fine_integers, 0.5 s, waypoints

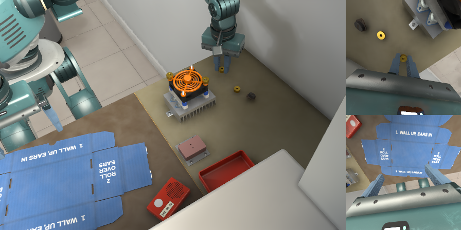R 417 13 988, 0 0 -100, 0 -100 0, 110. L 335 547 822, 1 0 -100, -85 -53 -1, 18. Base. Camera 872 148 1459, -57 23 -79, 49 86 -10
41667,1308,98764,31410,-23,-1,11000,33502,54723,82185,-27428,15290,-129,1822,0,0,0

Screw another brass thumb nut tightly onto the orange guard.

41661,1301,98796,31412,-22,2,11000,33484,52372,91102,-31211,3536,-206,1505,4,11,2
